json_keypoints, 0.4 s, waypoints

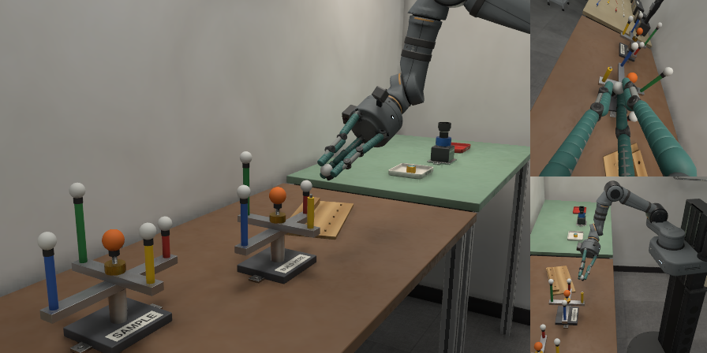R 555 43 998, 43 77 -47, 50 24 84, 23. Base. Camera 327 1143 1253, 30 -92 -24, -95 -31 0
{"arm": {"points": [503.2, -49.8, 1054.8, 544.1, 37.6, 980.4, 565.2, 47.6, 1015.9]}, "base": [0.0, 0.0, 0.000]}

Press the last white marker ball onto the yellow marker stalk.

{"arm": {"points": [495.2, 20.6, 1047.8, 572.0, 104.3, 1008.0, 576.1, 107.4, 1027.3]}}
